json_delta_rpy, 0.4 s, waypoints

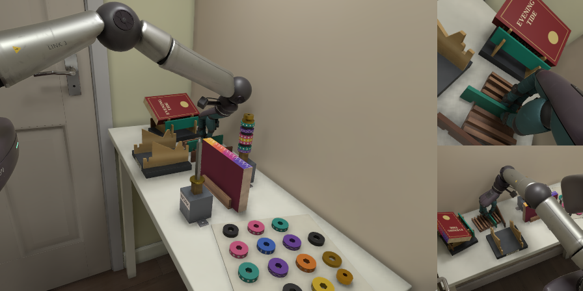R 657 245 48, -1 6 -100, -21 98 6, 0, tips 15 39 124, 25 54 126, 6 55 125, -10 40 62, -21 39 56. Camera 325 -567 414, 39 83 -40, 92 -39 8

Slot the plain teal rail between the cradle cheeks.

{"arm": {"position": {"x": -2.1, "y": 6.4, "z": 27.6}, "rotation": {"roll": -0.1, "pitch": 0.1, "yaw": -9.3}, "thumb": {"thumb_x": 2.0, "thumb_y": 19.1, "thumb_z": -7.1}, "index": {"index_x": -2.8, "index_y": -10.0, "index_z": -4.0}, "middle": {"middle_x": -0.5, "middle_y": -8.1, "middle_z": -3.9}, "ring": {"ring_x": 0.1, "ring_y": -0.1, "ring_z": -4.0}, "little": {"little_x": 0.0, "little_y": -0.1, "little_z": -2.9}}}
